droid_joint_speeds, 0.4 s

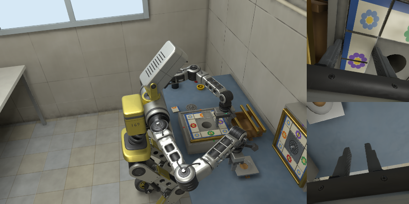R joints 103 84 -89 113 97 -103 32, 352 -398 162, 0 0 -100, -5 -100 0, 28. L joints 95 3 -96 76 96 -86 -20, 454 -48 92, 0 0 -100, -100 5 0, 62. Torso joints 320. Base. Camera -69 -1103 1161, 8 79 -61, 98 -16 -8

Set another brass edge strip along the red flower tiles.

[0.00, 0.00, 0.00, 0.00, 0.00, 0.00, 0.00, 0.74, 0.05, -0.01, 0.05, -0.11, 0.04, -0.08, -0.09, 0.43, 0.000, 0.000, 0.000, 0.000]
